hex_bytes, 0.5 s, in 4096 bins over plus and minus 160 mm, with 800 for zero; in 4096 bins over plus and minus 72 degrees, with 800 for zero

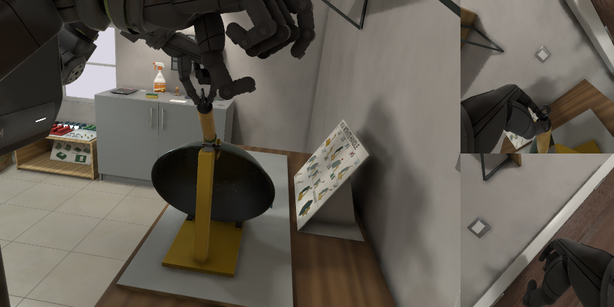R 43 31 292, 63 77 -10, 76 -64 -12, 23, tips 13 15 91, 14 64 91, 5 36 62, -9 33 56, -18 33 50. L -38 112 614, 20 97 11, -98 21 -4, 4, tips 13 -27 105, 13 -50 105, 6 -37 56, -8 -35 50, -18 -34 46. Base. Camera 538, 3 33 94, 100 -8 0

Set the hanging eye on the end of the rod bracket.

800800800800800800B628008008008008008008008008008008008008008008007FE7E58066DC80D966FFF800800800800800800800800800800800800800800800800800800
